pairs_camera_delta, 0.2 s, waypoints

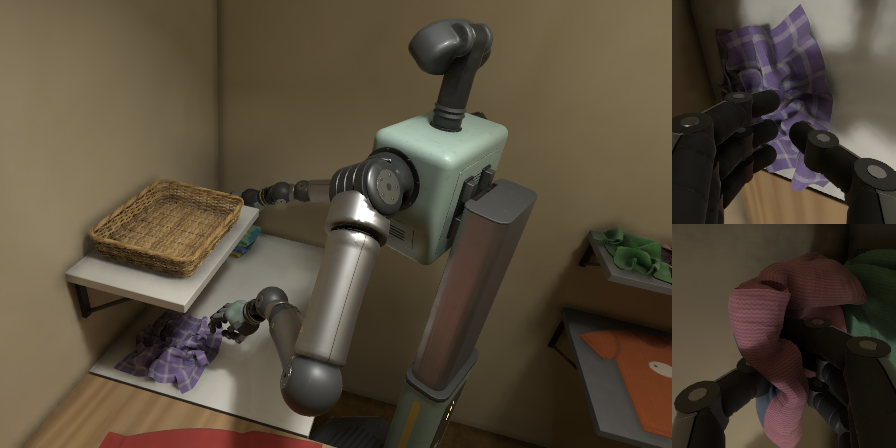R -389 -62 1650, -88 19 44, 39 82 41, 2, tips 0 -7 143, 23 4 144, 0 12 147, -23 4 145. L -302 280 1208, -65 41 64, 57 82 6, 7, tips 0 13 145, 23 -12 147, 0 -12 147, -23 -12 147. Base. Camera 1833, 13 -84 -53

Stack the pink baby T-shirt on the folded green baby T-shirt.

R: position x=+8 y=+4 z=+0 rotation rx=-0.2 ry=+0.3 rz=-0.4 grip=-2 thumb thumb_x=+0 thumb_y=+10 thumb_z=-5 index index_x=+0 index_y=-1 index_z=+0 middle middle_x=+0 middle_y=-10 middle_z=-4 ring ring_x=+0 ring_y=-3 ring_z=-1 | L: position x=+0 y=+0 z=+0 rotation rx=+0.0 ry=+0.0 rz=+0.1 grip=+1 thumb thumb_x=+0 thumb_y=+1 thumb_z=+0 index index_x=+0 index_y=+0 index_z=+0 middle middle_x=+0 middle_y=+0 middle_z=+0 ring ring_x=+0 ring_y=+0 ring_z=+0 | base forward=+0 left=+0 turn_left=+0.0
